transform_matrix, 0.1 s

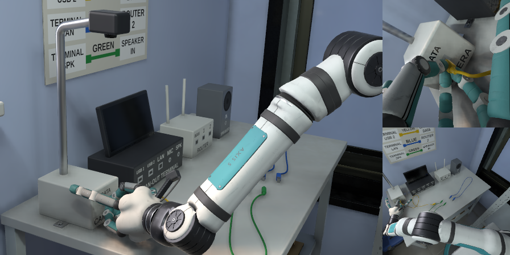R 710 391 898, 91 -34 -22, -10 33 -94, 1, tips 0 -9 146, 97 -32 142, 7 9 146, -4 4 143, -89 -29 145. Camera 128 1145 1376, 45 -84 -30, -87 -49 5
matrix: -0.394 -0.103 0.913 0.710 -0.880 0.330 -0.343 0.391 -0.266 -0.938 -0.220 0.898; gripper: 0.001; thumb: 0.000 -0.009 0.146; index: 0.097 -0.032 0.142; middle: 0.007 0.009 0.146; ring: -0.004 0.004 0.143; little: -0.089 -0.029 0.145

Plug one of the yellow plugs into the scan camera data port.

matrix: -0.395 -0.105 0.913 0.707 -0.880 0.330 -0.342 0.390 -0.265 -0.938 -0.223 0.899; gripper: 0.000; thumb: 0.002 0.000 0.141; index: 0.099 -0.033 0.140; middle: 0.000 -0.003 0.138; ring: -0.001 0.001 0.141; little: -0.090 -0.029 0.145
